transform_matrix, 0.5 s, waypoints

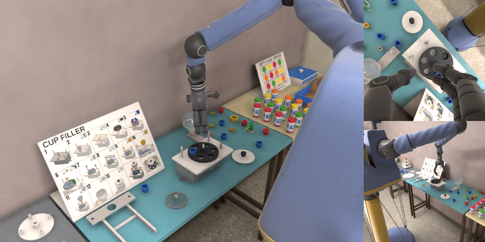R 677 -178 215, -8 -6 -99, -68 73 1, 39, tips 0 -31 177, 15 30 179, -15 30 178. Base. Camera -128 696 961, 62 -59 -52, -69 -72 -1
matrix: -0.726 -0.683 -0.082 0.677 -0.681 0.730 -0.059 -0.178 0.101 0.013 -0.995 0.215; gripper: 0.039; thumb: 0.000 -0.031 0.177; index: 0.015 0.030 0.179; middle: -0.015 0.030 0.178
base: 0.000 0.000 0.000

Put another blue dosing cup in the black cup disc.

matrix: -0.751 -0.659 -0.047 0.700 -0.658 0.752 -0.035 -0.284 0.058 0.005 -0.998 0.205; thumb: 0.000 -0.031 0.176; index: 0.015 0.030 0.178; middle: -0.015 0.031 0.178
base: 0.000 0.000 -0.001
